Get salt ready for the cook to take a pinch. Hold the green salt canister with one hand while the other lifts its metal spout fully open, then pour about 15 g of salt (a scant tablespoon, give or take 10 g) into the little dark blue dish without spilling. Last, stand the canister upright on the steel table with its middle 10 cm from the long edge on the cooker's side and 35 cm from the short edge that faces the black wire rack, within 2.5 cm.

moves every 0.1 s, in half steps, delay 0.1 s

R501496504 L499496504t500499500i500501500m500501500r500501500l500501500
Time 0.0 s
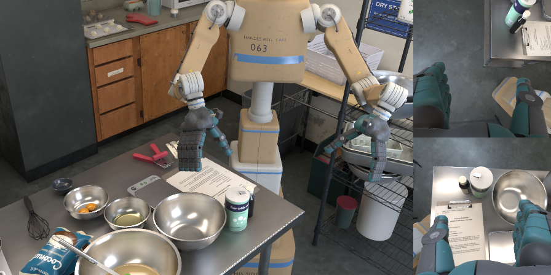C531 R508723587525589461426492433156t500404681i543593684m514593684r486593684l457593684e482703686 L637723585458588475430487570156t500597680i543407683m514407683r486407683l457407683e671697678

R502496502 L494496499t500494500i500506500m500506500r500506500l500506500
R506494501498500498500 L484494491498500502500t500488500i500512500m500512500r500512500l500512500
R514492497493500495500 L465490481495502503500t500488500i500512500m500512500r500512500l500512500
R523488495491500494500 L446488469493502506500t500489500i500511500m500511500r500511500l500511500
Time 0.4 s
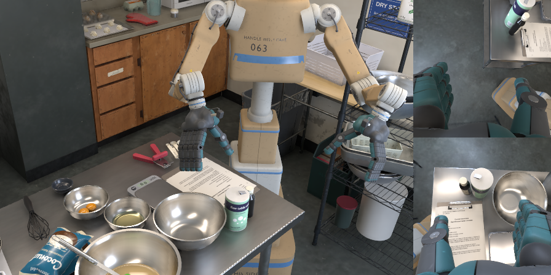C531 R510723587526587459426492434156t500404681i543593684m514593684r486593684l457593684e482703687 L633722582457587474431487571145t500587681i543417684m514417684r486417684l457417684e668696677

R533484493490500492500 L428486460491502508500t500490499i500511500m500511500r500511500l500511500
R541480491487500488500 L415482455490504508500t500490500i500511500m500511500r500511500l500511500
R549476490485500487500 L406480455489504506500t500490500i500504500m500504500r500504500l500504500
R555470488483500485500 L403480457489504506500t500497500i500504500m500504500r500504500l500504500
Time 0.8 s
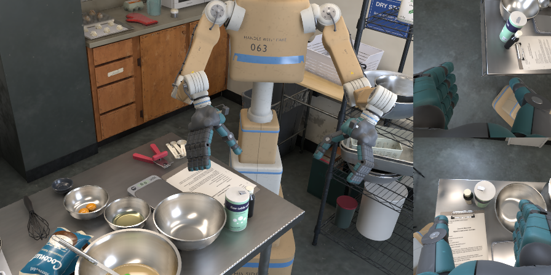C531 R519719584533581452425491434156t500404681i543593684m514593684r486593684l457593684e486706688 L615720572451582471434487574123t500577681i543428684m514428684r486428684l457428684e656694670

R557466490480502484500 L402478464489506506500t500497500
R556466492480502484500 L404478469489506506500t500501500i500500499m500500499r500500499l500500499
R556460494480500482500 L400476472489506506500t500494500i500502500m500502500r500502500l500502500
R556458494482500481500 L399478477491506506500t500499500
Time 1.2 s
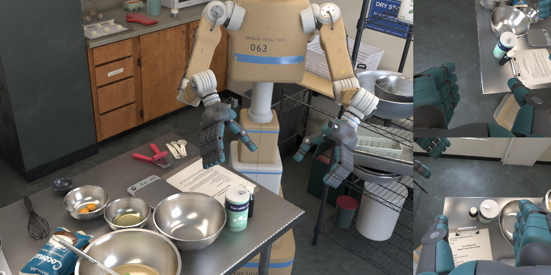C531 R531712581541569440423491437156t500404681i543593684m514593684r486593684l457593684e491710690 L594716564446578468438489578120t500575681i543429683m514429683r486429683l457429683e642691664

R554456497481502479500 L398476483491506504500t500497500i500502500m500502500r500502500l500502500
R553452499481502479500 L397476487491506504500t500489501i500506501m500506501r500506501l500506501
R549448502481502479500 L396476493490508502500t500498500i500501500m500501500r500501500l500501500
R549444502481502479500 L395476498490508502500t500492500i500503500m500503500r500503500l500503500
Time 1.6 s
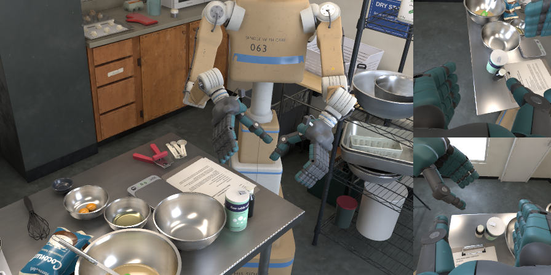C531 R542701579549553431421494439156t500404681i543593684m514593684r486593684l457593684e498713692 L571712560442574467443492582110t500568681i543433684m514433684r486433684l457433684e628686661

R544448503483502479500 L396476502490508502500t500504499i500498500m500498500r500498500l500498500
R540448506483502479500 L397476508490510500500
R534454505486500483500 L404476510492510500500
R528462506489500486500 L415478512492508500500
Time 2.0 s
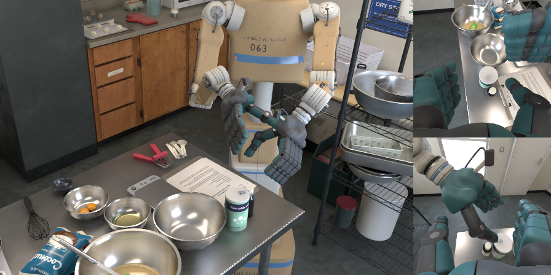C531 R551691579554537425419498441156t500404681i543593684m514593684r486593684l457593684e503716695 L548707560439572467450497586113t500571681i543432684m514432684r486432684l457432684e615680659

R520472506492500490500 L437484511494506501500
R515482505494500493500 L461488510496504501500
R511488504 L481490508
L495494507498500500500
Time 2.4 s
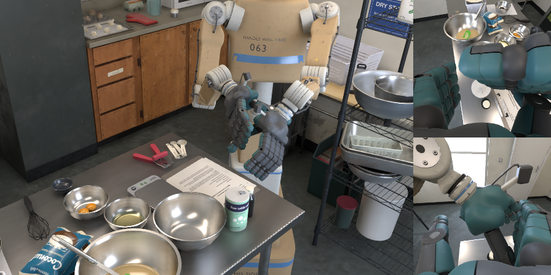C531 R553687580556531423419500441156t500404681i543593684m514593684r486593684l457593684e506717695 L537705561438571467452500588115t500572681i543431684m514431684r486431684l457431684e609676659

hold
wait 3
Lt500501500
R505494505
hold
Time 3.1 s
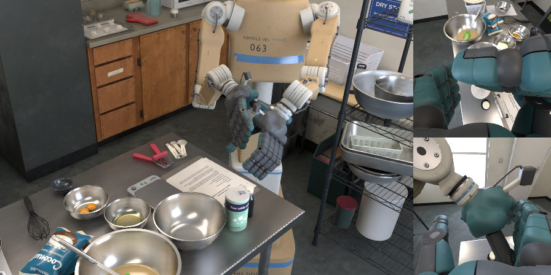C531 R553687580556531423419500441156t500404681i543593684m514593684r486593684l457593684e506717695 L537705561438571466453500588115t500572681i543431684m514431684r486431684l457431684e609677660

hold
R505496503l500501500 Lt500501499
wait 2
R503502503e501502494 L503502505t500501500e498490492
R503516503e501516494 L503516505e498502492
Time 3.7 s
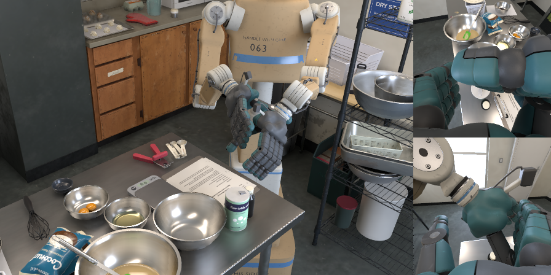C531 R554686580556531423419500441156t500404681i543594683m514594683r486594683l457594683e506717695 L537705561438571466453500588116t500573680i543431684m514431684r486431684l457431684e609677660

R503532503e501530494 L501534506e498518492
R502544502e502540498 L501544504e498526492
R502550502e504542499 L503550503t500499500e499530494
R503542503e502540498 L503542505e499528494
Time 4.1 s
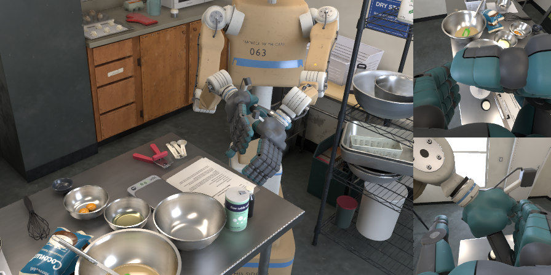C531 R554695580556531423419500441156t500404681i543594683m514594683r486594683l457594683e506726696 L537714561438571466453500588117t500574680i543431684m514431684r486431684l457431684e609686660

R503534503e501536494 L503534505e498524492
R503534503e500536492 L501532506e498522492
R503536503e500536492 L503534505e500524492
R502536502l500499500e500536492 L503534505t500499501e500524492
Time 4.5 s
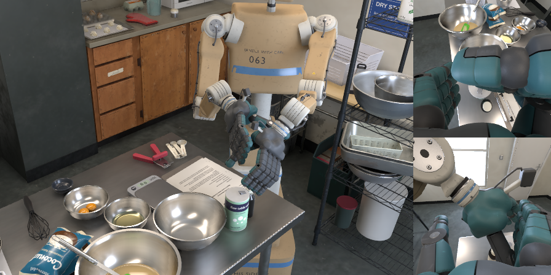C531 R554704580556531423419500441156t500404681i543594683m514594683r486594683l457594683e506735696 L537723561438571466452500588116t500573680i543431684m514431684r486431684l457431684e609695660

R502534502e500536492 L503532505e500524492
R503526503e497534488 L501526506t500499501e500522490
R503510503e497520486 Le500508490
Lt500499500
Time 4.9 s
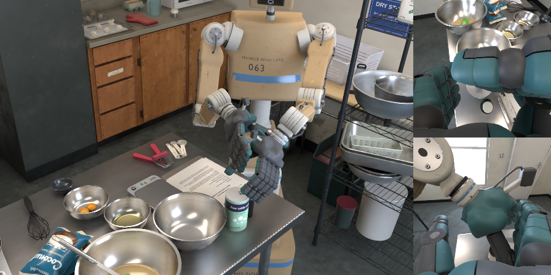C531 R554712580556531423419500441156t500404681i543593684m514593684r486593684l457593684e506742695 L537731561438571466452500588115t500573681i543431684m514431684r486431684l457431684e609703660

hold
L503498505
hold
hold
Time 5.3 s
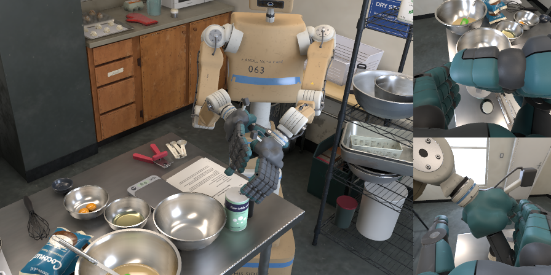C531 R554711580556531423419500441156t500404681i543593684m514593684r486593684l457593684e506742695 L537730561438571466452500588114t500572681i543431684m514431684r486431684l457431684e609702659

R499496504
R495492507
R486488511 Lt500501500
R476482513
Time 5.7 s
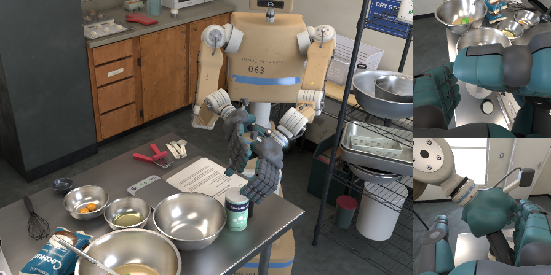C531 R553710581556531423419500441156t500404681i543593684m514593684r486593684l457593684e503741695 L537730561438571466452500588114t500572681i543431684m514431684r486431684l457431684e609702659

R463474518
R454468522
R444462526
R438458527
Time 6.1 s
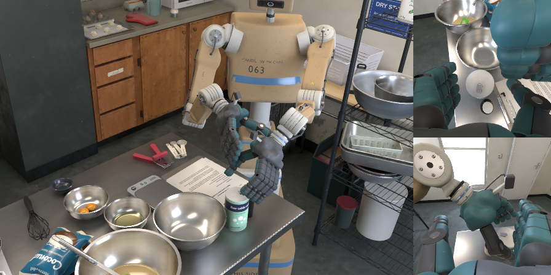C531 R543705585556531423419500441156t500404681i543593684m514593684r486593684l457593684e488738696 L537730561438571466452500588115t500572681i543431684m514431684r486431684l457431684e609702659

R440458527
R446462524
R461472519
R478482513
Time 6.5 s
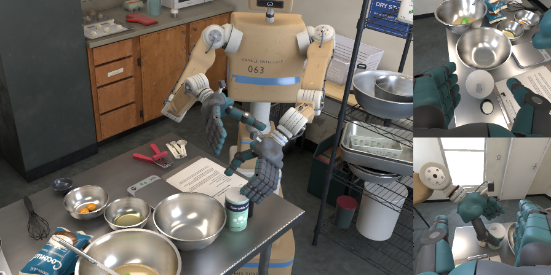C531 R530697590556531423419500441156t500404681i543593684m514593684r486593684l457593684e468729699 L537730561438571466452500588115t500572681i543431684m514431684r486431684l457431684e609702659

R491490508
hold
hold
hold
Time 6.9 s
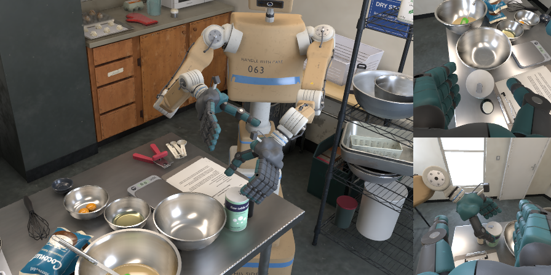C531 R528696591556531423419500441156t500404681i543593684m514593684r486593684l457593684e466728700 L537730561438571466452500588115t500572681i543431684m514431684r486431684l457431684e609702659

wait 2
L501500504t500497500i500503500m500503500r500503500l500503500
L500508502t500496500
L498518498
L493524497t500496500i500504500m500504500r500504500l500504500
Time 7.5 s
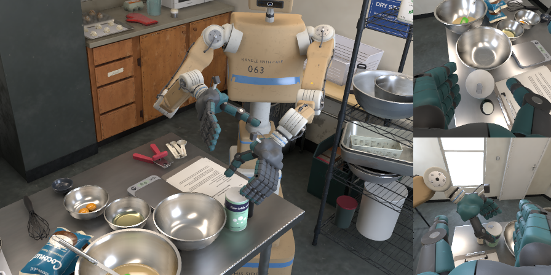C531 R528696591556531423419500441156t500404681i543593684m514593684r486593684l457593684e466728700 L537732561438571466452500588111t500570681i543433684m514433684r486433684l457433684e609701659

L493530497t500496500
L493534497t500500499i500499500m500499500r500499500l500499500
L498532498t500494500i500501500m500501500r500501500l500501500
L498528502t500498500
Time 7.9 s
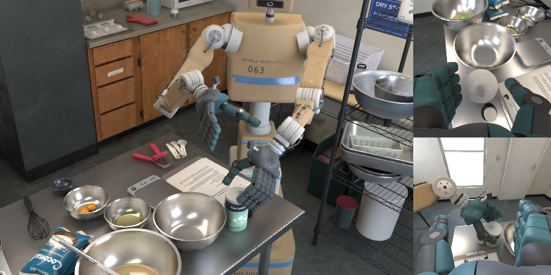C531 R528696591556531423419500441156t500404681i543593684m514593684r486593684l457593684e466728700 L534740559438571467453500588106t500568680i543435684m514435684r486435684l457435684e607699658

L501522506t500494501
L504518507t500487500i500506500m500506500r500506500l500506500
L506510509t500499500i500499500m500499500r500499500l500499500
L504502509t500495500i500502500m500502500r500502500l500502500
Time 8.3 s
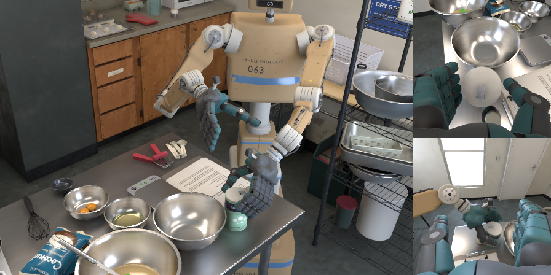C531 R528696591556531423419500441156t500404681i543593684m514593684r486593684l457593684e466728700 L534746558438571467452500588097t500561681i543438684m514438684r486438684l457438684e607698658

L504498509t500506500i500499500m500499500r500499500l500499500
L504496509
hold
hold
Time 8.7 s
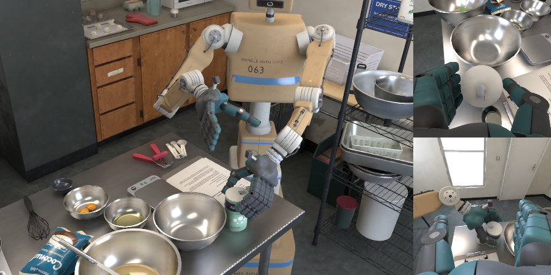C531 R528696591556531423419500441156t500404681i543593684m514593684r486593684l457593684e466728700 L534746558438571466452500588100t500563681i543438684m514438684r486438684l457438684e607698659

Lt500498500i500501500m500501500r500501500l500501500
Lt500492500i500507500m500507500r500507500l500507500
Lt500489500i500511500m500511500r500511500l500511500
Lt500489500i500511500m500511500r500511500l500511500
Lt500489500i500511500m500511500r500511500l500511500
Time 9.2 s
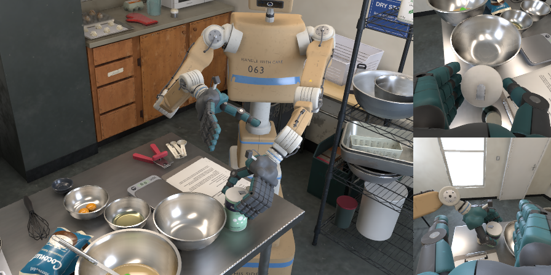C531 R528696591556531423419500441156t500404681i543593684m514593684r486593684l457593684e466728700 L534746558438571466452500588088t500558681i543445684m514445684r486445684l457445684e607698659

Lt500489499i500512499m500512499r500512499l500512499
Lt500499499i500500499m500500499r500500499l500500499
Lt500492499i500501499m500501499r500501499l500501499
Lt500482497i500504499m500504499r500503499l500504499
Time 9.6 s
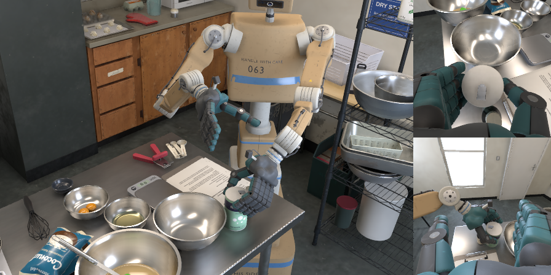C531 R528696591556531423419500441156t500404681i543593684m514593684r486593684l457593684e466728700 L534746558438571466452500588077t500554680i543451684m514451684r486451684l457451684e607698659

Lt500478496i500508499m500508499r500507499l500508499
Lt500480497r500508499
Lt500478497i500511499m500511499r500512499l500511499
Lm500512499
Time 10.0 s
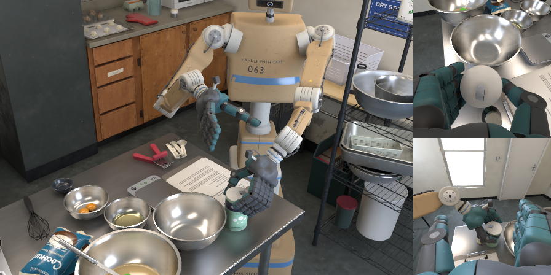C531 R528696591556531423419500441156t500404681i543593684m514593684r486593684l457593684e466728700 L534746558438571466452500588074t500550680i543451683m514451683r486451683l457451683e607699659

hold
Lr500512499
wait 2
Rt500505500i500494500m500494500r500494500l500494500 L504490509
Rt500511500i500489500m500489500r500489500l500489500 L506484507
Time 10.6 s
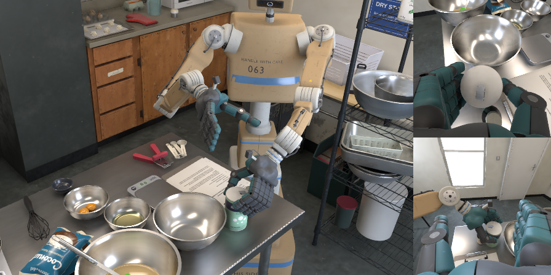C531 R528696591556531423419500441156t500404681i543593684m514593684r486593684l457593684e466728700 L534746558438571466452500588073t500550680i543451683m514451683r486451683l457451683e607699659

Rt500511500i500488500m500488500r500488500l500488500 L507472505
R502496502500502500500t500510499i500489500m500489500r500489500l500489500 L511460502
R506498501t500509499i500489500m500489500r500489500l500489500 L518450498498500502500
R514502497t500510499i500490500m500490500r500490500l500490500 L527442492499498504500
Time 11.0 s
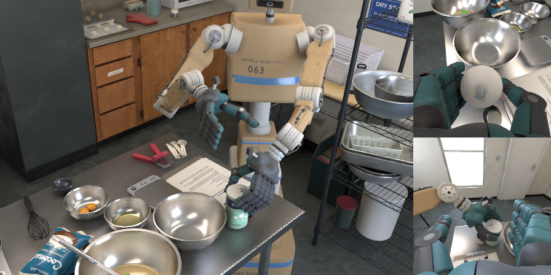C531 R528696591556531423419500442137t500416681i543579684m514579684r486579684l457579684e467729700 L535741557438571466452500588073t500551680i543451683m514451683r486451683l457451683e608697657

R529512490t500510500i500496500m500496500r500496500l500496500 L542438487500494508500
R543520481t500504500i500496500m500496500r500496500l500496500 L555436482499490513500
R560530473t500504500 L573440488499492513500
R571536468t500503501i500498500m500498500r500498500l500498500 L583440497500494510500
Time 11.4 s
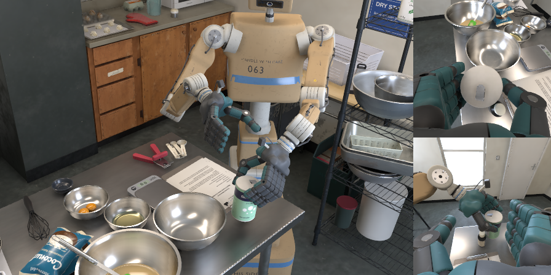C531 R535700587556531423419500441122t500424681i543572684m514572684r486572684l457572684e481735696 L545728552436566462447498585073t500551680i543451683m514451683r486451683l457451683e616699656

R574540466t500501500 L586438508501502504500
R573538466t500503500i500499500m500499500r500499500l500499500 L582438521499510496500
R563534470t500511501i500496500m500496500r500496500l500496500 L574442529500514490500
R552528477t500499500i500501500m500501500r500501500l500501500 L560452530501516487500
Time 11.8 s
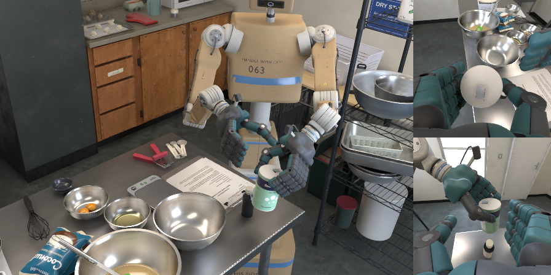C531 R551709579556531423419500441118t500427681i543571684m514571684r486571684l457571684e503740693 L563716554434566463449498586073t500551680i543451683m514451683r486451683l457451683e628700655

R535520484t500506500i500497500m500497500r500497500l500497500 L541464522502512489500
R521510491t500496499i500501500m500501500r500501500l500501500 L526478515503508493500
R508502498 L510488510
hold
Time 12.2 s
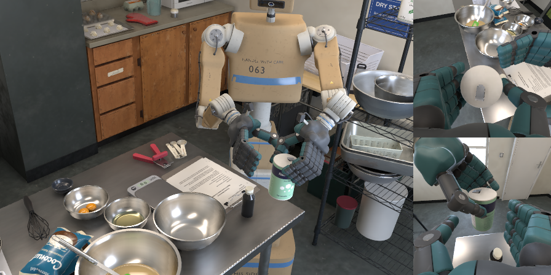C531 R558714575556531423419500441113t500430681i543569684m514569684r486569684l457569684e510741693 L572710558436570469456500590073t500551680i543451683m514451683r486451683l457451683e632697653

hold
hold
R500498502
hold
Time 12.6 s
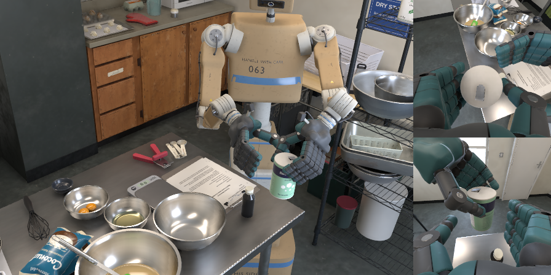C531 R558714575556531423419500441117t500427681i543570684m514570684r486570684l457570684e510741693 L572710558436571469456500590073t500551680i543451683m514451683r486451683l457451683e632697653

hold
R504498499t500504500i500496500m500496500r500496500l500496500
R507500492 L501496506
R513504485t500504500
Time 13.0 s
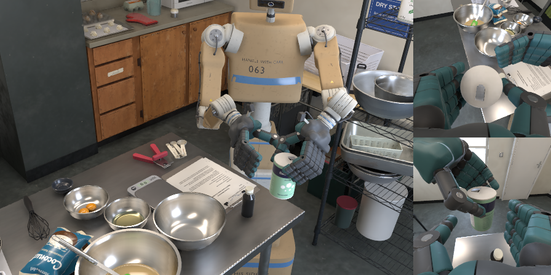C531 R558714574556531423419500442115t500428681i543568684m514568684r486568684l457568684e511741693 L571710558436571469456500590073t500551680i543451683m514451683r486451683l457451683e632697653

R519508475t500504500i500496500m500496500r500496500l500496500
R524510468498500500500t500504500i500496500m500496500r500496500l500496500
R527512464t500502500i500500499m500500499r500500499l500500499
R525514466t500509500i500497500m500497500r500497500l500497500
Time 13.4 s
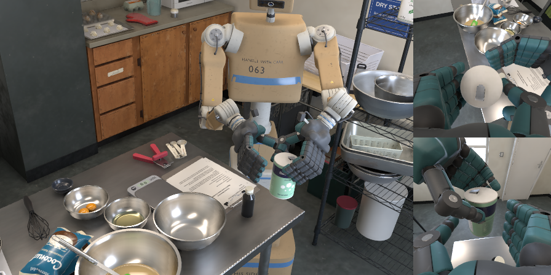C531 R562717568556531423419500441106t500432680i543564684m514564684r486564684l457564684e515738689 L572710558436571469456500590073t500551680i543451683m514451683r486451683l457451683e632697653

R524510470t500501500i500499500m500499500r500499500l500499500
R521508475t500509500i500495500m500495500r500495500l500495500
R518506480t500499500i500499500m500499500r500499500l500499500
R513506485t500499500
